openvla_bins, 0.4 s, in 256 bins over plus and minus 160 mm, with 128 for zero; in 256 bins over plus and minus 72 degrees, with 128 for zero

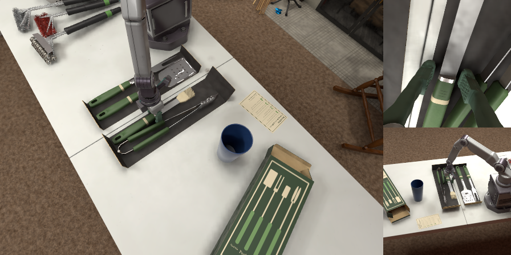R -136 -52 776, -4 37 93, 62 74 -27, 36. Camera 1465, 3 -38 -93

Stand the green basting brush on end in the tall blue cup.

127 129 128 128 128 128 0
